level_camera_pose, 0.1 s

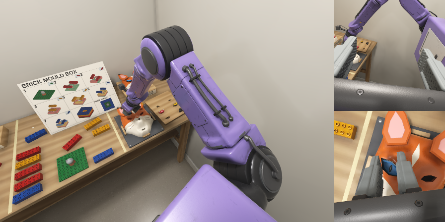R -217 582 524, -44 86 27, 52 -1 86, 24. L -381 193 -61, 71 7 70, 70 1 -71, 94. Base. Head -45 48. Camera 700, 0 74 67, 100 0 0
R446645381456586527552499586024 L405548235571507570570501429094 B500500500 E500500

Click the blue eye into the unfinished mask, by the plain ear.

R445646381456586527552500585000
